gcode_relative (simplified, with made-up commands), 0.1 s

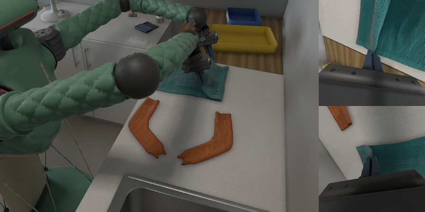R 776 207 73, 40 -8 -91, -90 17 -41, 4. L 816 435 68, 42 -8 -90, -89 18 -43, 4. Base. Camera 685 -831 840, -7 74 -66, 99 11 2

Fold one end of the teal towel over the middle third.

T1 G91 G1 X-6.3 Y1.3 Z-7.0 A0.2 B-0.9 C0.0 S0.0
T2 G91 G1 X-4.8 Y0.9 Z-7.3 A-0.3 B-0.6 C-0.4 S0.0
